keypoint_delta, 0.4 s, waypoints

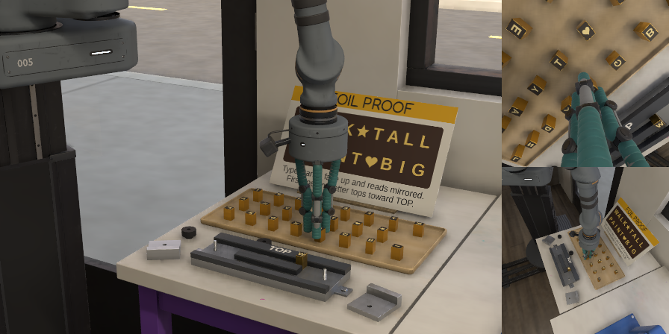R 113 558 1245, 1 100 0, 82 -1 -57, 20. Camera 587, 0 34 94, 100 1 0

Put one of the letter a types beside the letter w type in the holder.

R498461496503500497495500503
